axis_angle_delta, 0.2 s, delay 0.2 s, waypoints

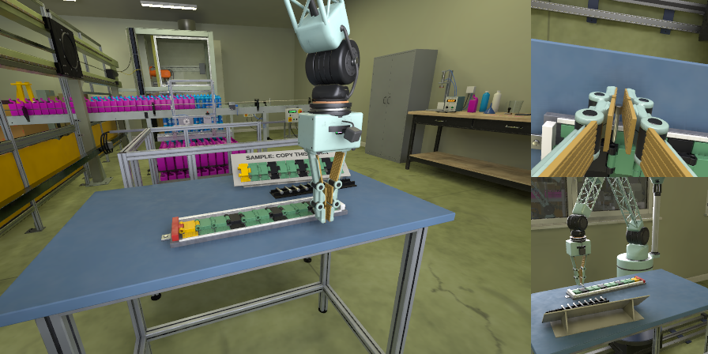R 342 -613 45, 0 0 -100, -1 100 0, 9. Camera -152 -304 324, 91 -29 -31, -31 -95 -3

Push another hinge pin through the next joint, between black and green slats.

position: 0.5 0.1 -0.4; rotation: -0.47 -0.25 -0.85 0.6; gripper: 0.0
